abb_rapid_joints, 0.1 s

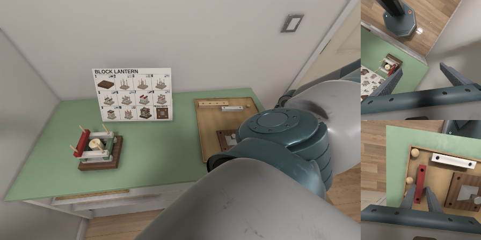R joints 53 116 -115 110 85 -29 34, 96 -688 811, 0 0 -100, 65 76 1, 35. L joints 101 47 -70 102 -76 115 -121, 562 289 1241, 0 0 -100, 0 100 0, 128. Torso joints 765. Base. Head -46 50. Camera 106 -57 1485, 44 -46 -77, -72 -70 0
T_ROB_R: MoveAbsJ [52.8,115.7,-115.3,110.4,85.2,-28.9,34.2], vmax, fine, tool0;
T_ROB_R: g_MoveTo 34.8;
T_ROB_L: MoveAbsJ [100.8,47.1,-70.3,101.6,-76.0,115.2,-121.0], vmax, fine, tool0;
T_ROB_L: g_MoveTo 128.0;
Set_torso [764.9];
Set_base [0.0,0.0,0.0];
Set_head [-45.9,50.4];

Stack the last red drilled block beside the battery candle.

T_ROB_R: MoveAbsJ [52.9,115.6,-115.5,110.2,85.5,-28.9,33.8], vmax, fine, tool0;
T_ROB_R: g_MoveTo 0.0;
T_ROB_L: MoveAbsJ [100.8,47.0,-70.3,101.6,-76.1,115.2,-121.0], vmax, fine, tool0;
